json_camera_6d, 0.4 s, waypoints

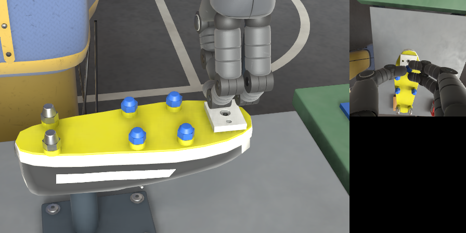R 52 -32 637, -4 79 61, 23 60 -76, 2, tips 0 -14 159, 15 11 161, -15 11 161. Camera 568, 4 -79 -61
{"arm": {"position": [0.052, -0.032, 0.637], "rotation": [0.972, -0.115, 0.206, 0.233, 0.603, -0.763], "gripper": 0.002, "thumb": [0.000, -0.014, 0.159], "index": [0.015, 0.011, 0.161], "middle": [-0.015, 0.011, 0.161]}}

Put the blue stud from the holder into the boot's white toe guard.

{"arm": {"position": [0.057, -0.012, 0.655], "rotation": [0.975, -0.105, 0.198, 0.220, 0.606, -0.764], "gripper": 0.000, "thumb": [0.000, -0.010, 0.157], "index": [0.015, 0.007, 0.159], "middle": [-0.015, 0.006, 0.158]}}
